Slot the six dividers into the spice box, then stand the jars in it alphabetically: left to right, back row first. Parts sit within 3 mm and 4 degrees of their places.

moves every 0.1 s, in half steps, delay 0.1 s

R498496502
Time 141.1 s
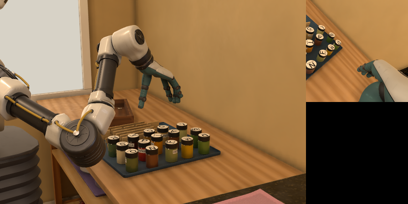C515 R504586563500600500581500559096t515488623i521606624m504606625r487607622l472604602e457594498

hold
Ri501500500r500489501l500498501
Ri502500500m501500500r500458494l502476507
Ri502500500m502500500r502437467l506446496
Rm502500500r503450448l507440468
Rl505463455
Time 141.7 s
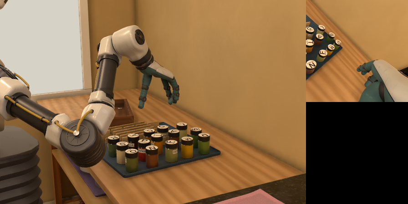C515 R504586563500600500581500559096t515488623i523605624m505606625r489549602l476561605e458594498

Rr501497480l501490465
Rl500500486
Rt500501500i500499500m500499500r500501495l500501494
R503488494500506498500t500512501i500485501m500488500
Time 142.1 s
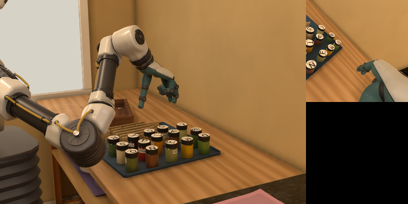C515 R504586563500600500581500559096t515488623i523605624m506606625r490540569l478539562e458594498

R516478482500514498500
R538476458502526498500t500514501i501487500m500488500
R562484434502536498500t500512500i501489500m500488500
R580492412502548496500t500513500i500488500m500488500
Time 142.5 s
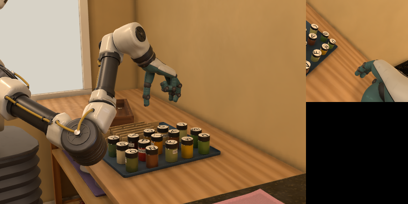C515 R510583557501600500587499549073t515502624i524589625m506592625r490540566l479539560e456590494

R587496405503556494500t500512500i500488500m500488500
R586504409501560492500t500511500i500488500m500488500
R582514414499564492500t500510500i500488500m500488500
R571536427499568492500t500509500i500488500m500488500
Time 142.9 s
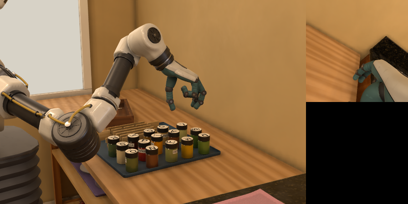C515 R528584538505600501599495512042t515517624i524573625m506576625r490540566l479539560e457591495

R559556440497568492500t500510500i500488500m500488500
R542572454497566492500t500510500i500494500m500488500
R529580467495566492500t500510500i500495500m500494500
R520584476495568492500t500504500m500496500
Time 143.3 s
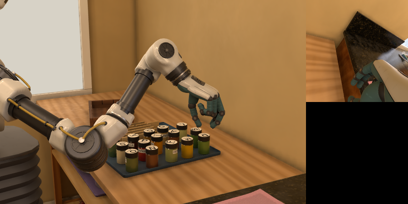C515 R540596526509600497594490466017t515529625i524561626m506561626r490540566l479539560e458604508

R513584487495568492500t500502500i500499500
R507582493493568495500t500506498i499496499m500496498r500500499l500500499
R504580498493566495500t500502500i499500500m500499500r499500500l501500500
R504580500493566495500t500501500i500501500r499500500
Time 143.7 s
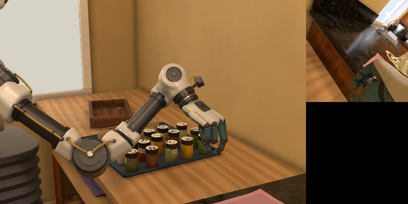C515 R543613522510599490568485428007t515535624i523557625m506558625r490540566l478539559e458615525

R502578502492566497500r500500501
R500566502494558499500
R498552504494548499500
R498532500496530498500
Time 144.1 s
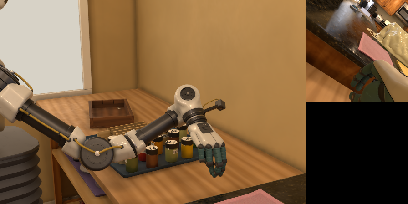C515 R544628522506598482532481407009t515535624i524559625m506559626r490540567l479539560e460616540

R496512502498514498500r500500499
hold
hold
hold
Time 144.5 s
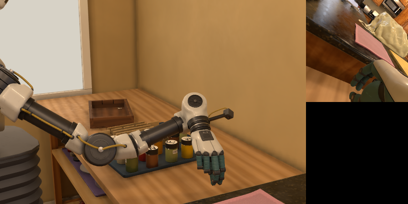C515 R544631522505598480522479405009t515535624i524559625m506559626r490540566l479539560e460615542

hold
hold
R496494500
R494492501
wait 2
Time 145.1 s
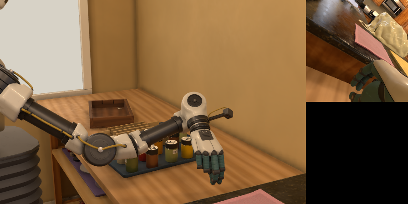C515 R543631522505598480522479405009t515535624i524559625m506559626r490540566l479539560e460615541

hold
B500502501
B501507502
B503515505
B505525508
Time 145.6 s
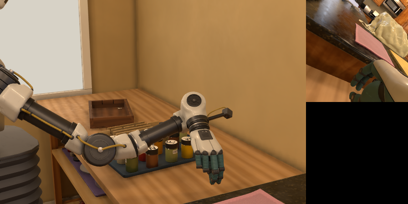C515 R542631525505598480523479405009t515535624i524559625m506559626r490540566l479539560e459615545

B506534512
B507541514
B509548517
B510555519
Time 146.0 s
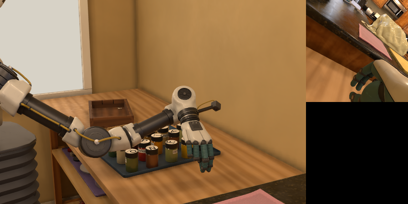C515 R536630548506598480527479406009t515535624i524559625m506559626r490540566l479539560e453615564

B510560521
B511564522
B512567523
B512571524
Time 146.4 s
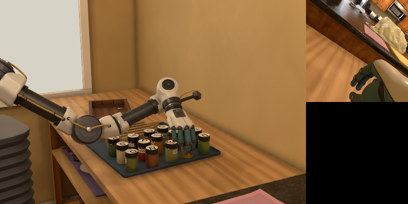C515 R523631589507598480533479408009t515535624i524559625m506559626r490540566l479539560e441615595

B511571525
B512571525
B512570525
B512567523
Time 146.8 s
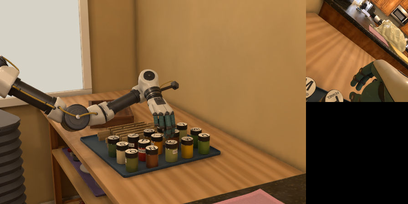C515 R508631628509598481540479411009t515535624i524559625m506559626r490540566l479539560e425615627

B511564522
B510560520
B509554519
B508548517
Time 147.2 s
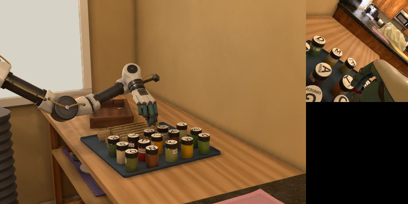C515 R495630656510598481545479413009t515535624i524559625m506559626r490540566l479539560e409615654

B507540514
B506531511
B505523508
B503515505
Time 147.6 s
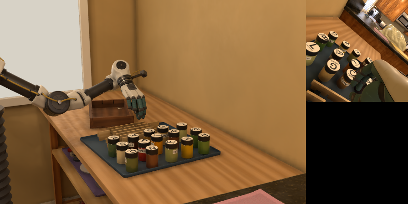C515 R485630673510598482548479415009t515535624i524559625m506559626r490540566l479539560e400615669

hold
hold
hold
hold
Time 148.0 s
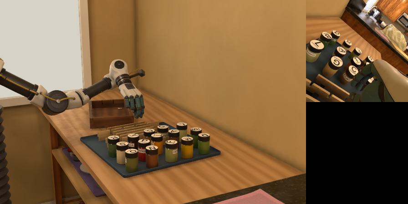C515 R485631674510598482548479415009t515535624i524559625m506559626r490540566l479539560e399615670

hold
hold
hold
hold
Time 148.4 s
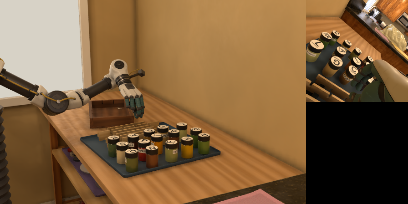C515 R484630675510598482548479415009t515535624i524559625m506559626r490540566l479539560e399615671

hold
R498530498
R500562498
R500580500
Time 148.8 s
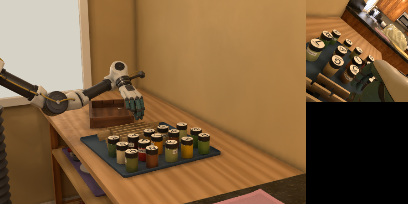C515 R485637675510598482548479415009t515535624i524559625m506559626r490540566l479539560e398617670

R500570500
R498554500
R496534498
R496514498
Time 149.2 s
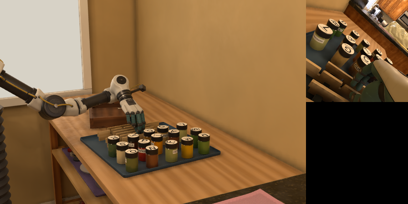C515 R485649675510598482548479415009t515535624i524559625m506559626r490540566l479539560e396620670

hold
R498496500
hold
hold
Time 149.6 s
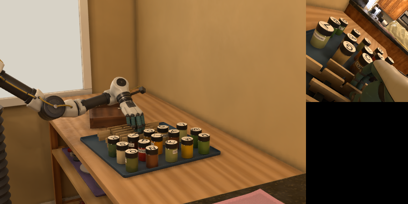C515 R485650675510598482548479415009t515535624i524559625m506558626r490540566l479539560e396620670

Rt500506500i497495499m498496499
Rt500509500i497495500m498496500
Rt500507500
Ri499497500m499497499
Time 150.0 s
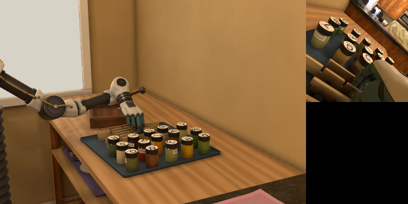C515 R485650675510598482548479415002t515539625i521556626m504556626r490540566l479539560e396620670

Rt500504498i500495499m500495498
Ri500494498m500493497
Rt500503497i500493498m501493497
Ri500494497m501493497
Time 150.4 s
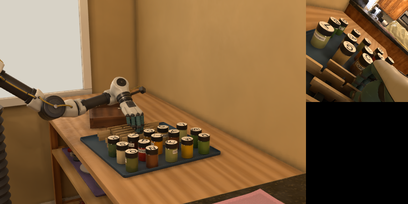C515 R485650675510598482548479415001t515537625i521553625m504553625r490540566l479539560e396620670

Rt500507496m501495497
hold
hold
hold
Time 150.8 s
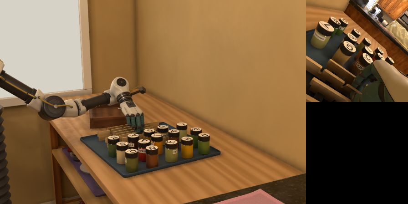C515 R485650675510598482548479415001t515536623i521552624m504552624r490540566l479539560e396620670

Rt500504501i500504502m500499500
Rt501507501m500500501
Rt500506502i501504502m500499500
Rt501508500i500501500m500497498
Rt501510498i500499499m500494495
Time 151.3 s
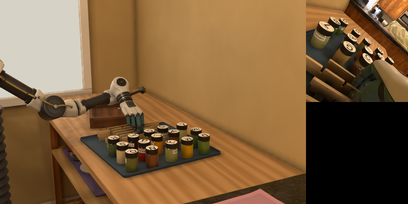C515 R485650675510598482548479415003t515538626i522556626m504555626r490540566l479539560e396620670

Rt500506497i500498499m500493495
hold
hold
hold
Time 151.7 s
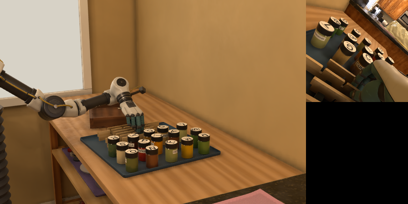C515 R485650675510598482548479415002t514538625i522555626m504554624r490540566l479539560e396620670

hold
hold
R498484498
R496468500500498500500
R496440500500496500500
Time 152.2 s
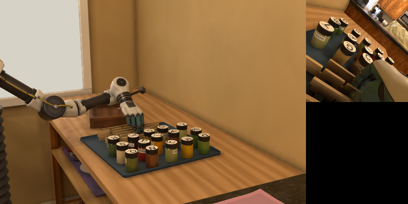C515 R485649675510598482548479415002t514537625i522555626m504554624r490540566l479539560e396620669

R495422507500490500500
R487412529502480500500
R473420559502468502500t499503498i499497499m501500502
R462438590502460502500t499505497i499496499m502500502
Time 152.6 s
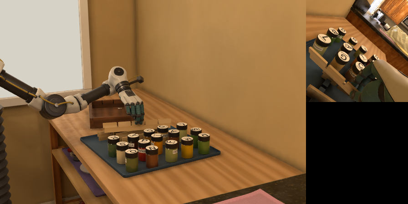C515 R483632681512598485559480422002t515537625i522556626m504552624r490540566l479539560e397619670

R455456613502456502500t499507496i499494498m502499502
R450474625502454502500t500509496i499494498
R450484627502452502500t500510497m499496498
R452492625502454502500t501512498m498494496
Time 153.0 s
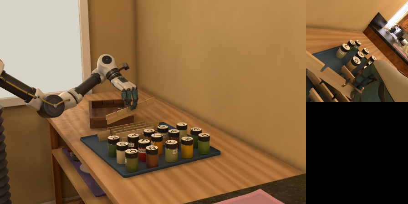C515 R475627702515598489579482441001t514538624i521554625m506554627r490540566l479539560e389622682

R452494625502454502500
R450496627502452504500
R450496627500452504500
R450496627500454502500t500501499i501500500m501498498
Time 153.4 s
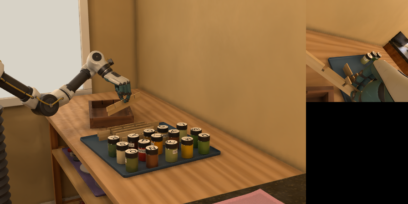C515 R466626727515599495594484469001t513538625i521554625m504553625r490540566l479539560e380622695

R450498627502454502500t500502499i502500500m501497497
R453504623502454502500t501504497i502499499m502496496
R456516613502456504500t501507497i501498499m501494496
R468530581500464502500t501509497i500497499m500494497
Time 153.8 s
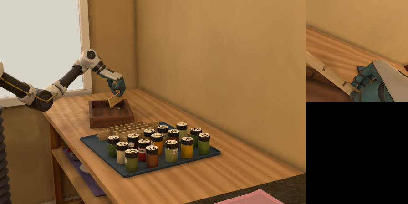C515 R456627753514599500599486501002t514537624i523555625m505553623r490540566l479539560e372619705

R479538550500474502500t501511497i498496499m499493497
R490528521500486500500
hold
R498498498
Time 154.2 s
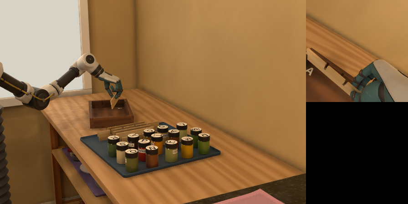C515 R453634763513599501598487517001t514538624i522555626m504552623r490540566l479539560e370620706

R498496498502500500500
hold
hold
R500500498503492506500
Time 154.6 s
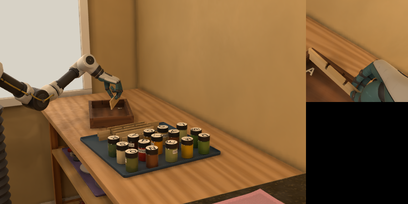C515 R453634763513599502598487517001t514538624i522555626m504552623r490540566l479539560e370620706

R500502498507484511500
R502504498509478515500
R502506500510478517500
R504508500507480515500
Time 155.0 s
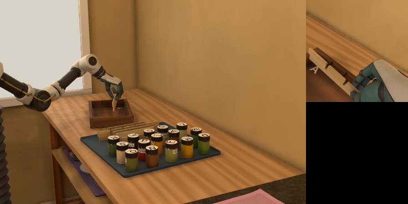C515 R453635763504600508596494527001t514538624i522555626m504552623r490540566l479539560e374620702

R502508500505484512500
R498506500505490506500
R498500500502496502500
hold
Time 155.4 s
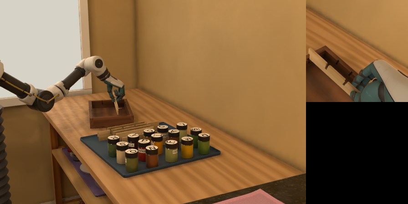C515 R454637763496599512593499536001t514538624i522555626m504552623r490540566l479539560e376620700

hold
hold
R496498498
R496502496
R496510498
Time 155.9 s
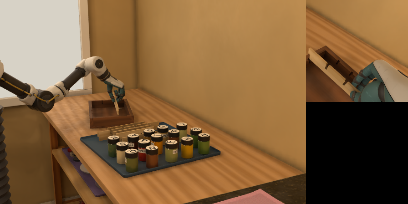C515 R454638763496599511593499536001t514538624i522555626m504552623r490540566l479539560e376621700

R498516498
R498520500
R498520498
R496514500
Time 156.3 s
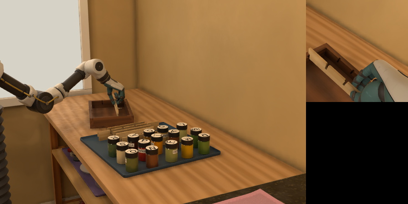C515 R454642763496599511593499536001t514538624i522555626m504552623r490540566l479539560e376622699

R494510499
R496504500
R502502500
hold
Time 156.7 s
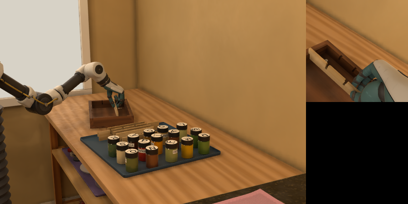C515 R453644763496599511593499536001t514538624i522555626m504552623r490540566l479539560e375623699

R498498498
Rt499502500i500499500m500501501
R496496500t500504500i500498500m500501502
Rt500506500i500497499m501501502
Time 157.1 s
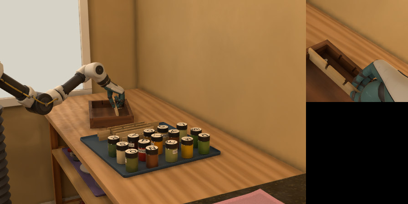C515 R454645763496599511593499536002t514537625i522556626m504552624r490540566l479539560e375623698

Rt501509499i500495498
Rt501510497m501498499
R496494498t501511495i499494497m500496497
R498492496
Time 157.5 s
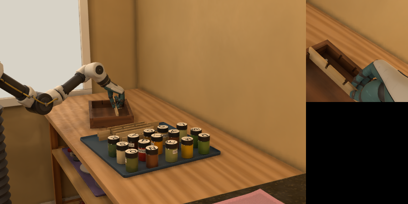C515 R454644763496599511593499536001t515539625i522556626m505553625r490540566l479539560e375623698

R498492496498500500500
R500492498496500500500t499501500i499497500m499498499
R498494500494500499500t499502499i499495499m499497498
R494496501i499493499m499496498
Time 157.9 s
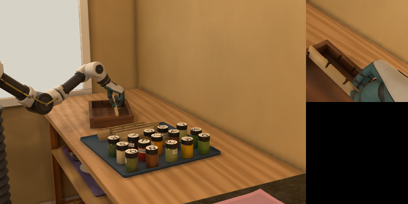C515 R454644762496600509593500536002t515537625i521555626m504553624r490540566l479539560e375622699

R492498499t499506499i500492498m500496498
R496498500t500509498
R500498500t500513497i500495498m501498499
hold
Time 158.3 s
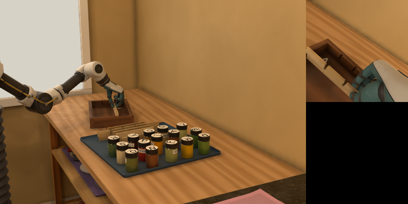C515 R453644763497600508593500536001t514536625i522553626m504551623r490540566l479539560e375622700

hold
Rt498503498i499500499m500501500
Rt499504498i499502500
R498494500t499506496
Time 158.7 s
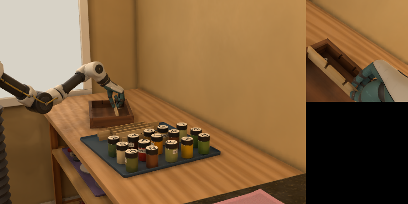C515 R453644763497600508593500536002t514537625i522556626m504553624r490540566l479539560e375622699

R500492498500502500500t500508496i499499499m500498500
R500492498t500509497i499497498m500497500
R498492498496502500500t500509498i500494497m500494499
R496494500494500499500
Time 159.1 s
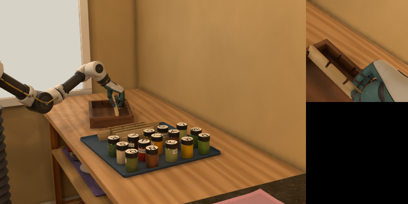C515 R454644762497600508594500535001t514539623i521557626m504554625r490540566l479539560e375621700

R498496502
R502500502t499501500i500497500m501499498
R500498500i500493499
R496498500
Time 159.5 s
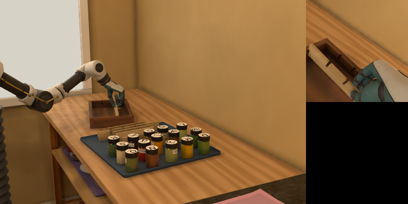C515 R454644763497600506594501535002t514538624i522556626m504553625r490540566l479539560e375620701

Rt500505500i500493499m500498497
Rt500508499i499493498m500498498
Rt500512498m500499500
hold
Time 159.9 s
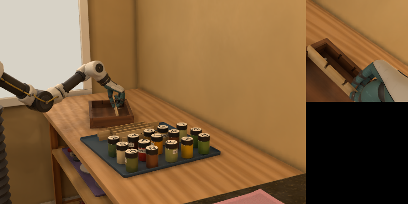C515 R454644763497600506594501535001t514536626i522554626m505552623r490540566l479539560e375621701

hold
R498494498
R498492496498500500500
R500492498494500499500
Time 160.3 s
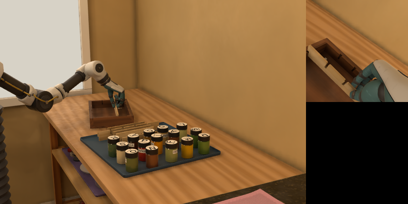C515 R454644763497600506594501535001t515538626i522555626m505553624r490540566l479539560e375621701

R500492500490500497500
R494496501
R492496501
R494498501
